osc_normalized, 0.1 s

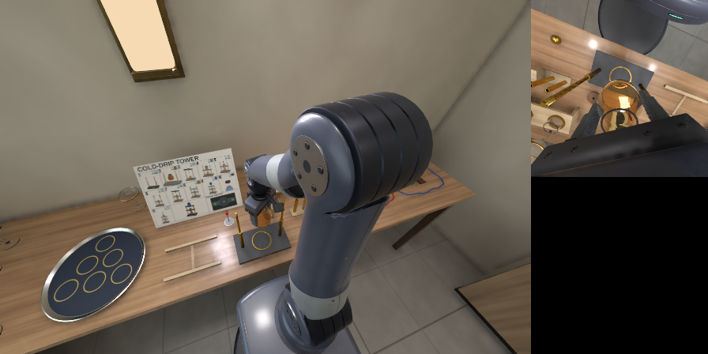R 367 27 233, 0 -1 -100, -61 79 -1, 71. Base. Camera 17 128 803, 66 -22 -72, -31 -95 0

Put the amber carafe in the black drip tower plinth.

[-0.001, 0.000, -0.121, 0.000, 0.000, 0.000, -0.06, 0.000, 0.000, 0.000]
